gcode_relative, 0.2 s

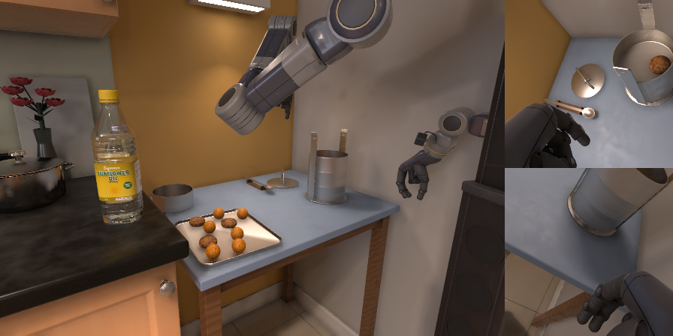R 258 -105 107, -16 -5 -99, 95 26 -17, 25, tips 15 26 124, 23 67 125, 6 67 125, -10 40 66, -21 39 59. L 421 243 341, -29 6 -95, -92 27 30, 42, tips 15 -8 124, 15 -86 125, 6 -43 74, -10 -40 66, -21 -39 59. Base. Camera -450 499 403, 95 -16 -26, -17 -99 0

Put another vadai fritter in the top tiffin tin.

T1 G91 G1 X0.0 Y0.3 Z0.0 A0.0 B0.0 C0.0 S25.3
T2 G91 G1 X-11.1 Y36.5 Z-13.4 A5.6 B-0.5 C6.1 S42.1
